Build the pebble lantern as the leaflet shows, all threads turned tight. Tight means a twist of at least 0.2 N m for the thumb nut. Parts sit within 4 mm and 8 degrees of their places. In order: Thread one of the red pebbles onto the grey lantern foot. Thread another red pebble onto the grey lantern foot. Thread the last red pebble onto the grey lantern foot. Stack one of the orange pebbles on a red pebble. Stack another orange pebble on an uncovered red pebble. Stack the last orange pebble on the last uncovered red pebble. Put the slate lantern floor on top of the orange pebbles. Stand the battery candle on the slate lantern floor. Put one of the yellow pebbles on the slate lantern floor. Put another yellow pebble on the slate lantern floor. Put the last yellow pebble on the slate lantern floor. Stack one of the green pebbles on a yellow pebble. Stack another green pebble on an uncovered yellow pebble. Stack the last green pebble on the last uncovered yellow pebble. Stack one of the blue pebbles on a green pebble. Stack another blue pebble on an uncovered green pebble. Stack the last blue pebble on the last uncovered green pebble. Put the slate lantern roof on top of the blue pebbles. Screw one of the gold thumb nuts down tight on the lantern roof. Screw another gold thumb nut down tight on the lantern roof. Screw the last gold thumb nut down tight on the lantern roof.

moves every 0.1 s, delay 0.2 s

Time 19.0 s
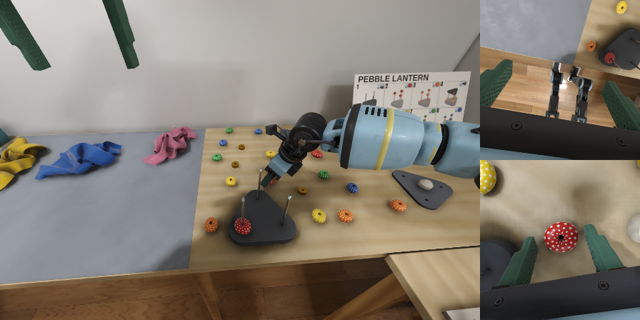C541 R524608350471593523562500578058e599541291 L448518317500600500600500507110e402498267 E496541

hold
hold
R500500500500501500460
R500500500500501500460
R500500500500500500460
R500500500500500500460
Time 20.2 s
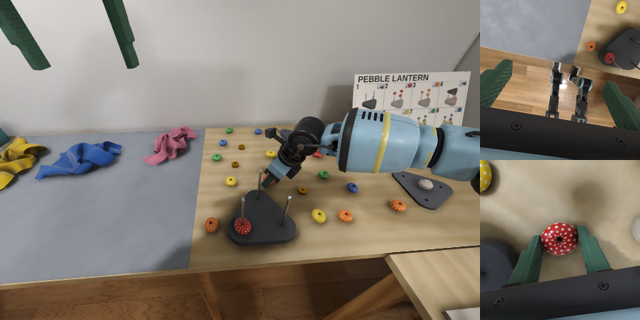C541 R523608350471593523561500579043e599541291 L448518317500600500600500507110e402498267 E496541

R494471492499460500500
R492470491499457500500
R491467491499456500500
R492465490500455500500
R493465490500456500500
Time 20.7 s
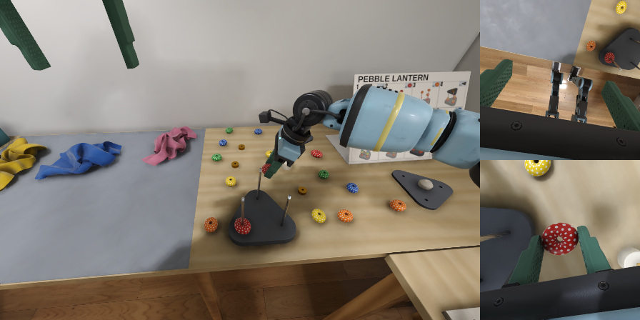C541 R520592347463593500501500600043e594539293 L448518317500600500600500507110e402498267 E496541

R493465490500455500500
R493468491500456500500
R493473491499456500500
R493481491499456499500
R493489491500456499500e460488501 Le500500499
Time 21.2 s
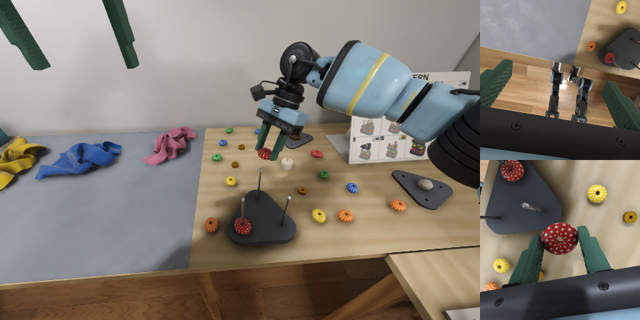C541 R516573342475593472426500567043e575533298 L448518317500600500600500507110e402498267 E496541

R494498491500459500500e467488499
R495505493500464500500e475494498
R497507496500475500500e484496498
R499504498500489500500
hold
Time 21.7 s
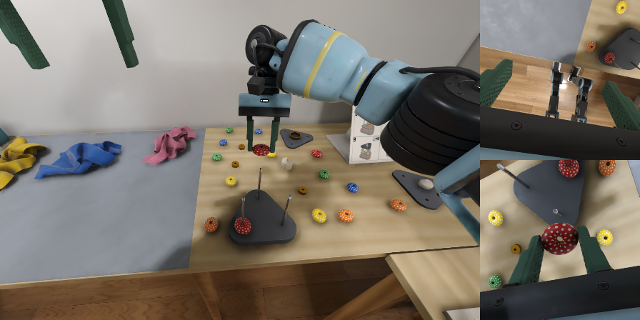C541 R513570337499593463400500504043e560529297 L448517317500600500600500507110e402498267 E496541

hold
R500500500500500500500
R500500496
R500500488e514493499
R500501484e518490498
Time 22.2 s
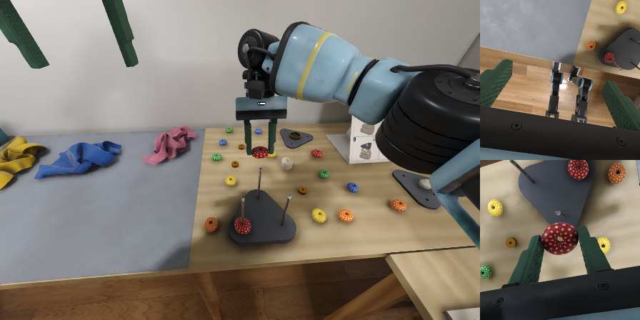C541 R513571336503593463400500494043e560528297 L448517317500600500600500507110e402498267 E496541

R501501485
R500502489
R500504493
R500506496
R500507499
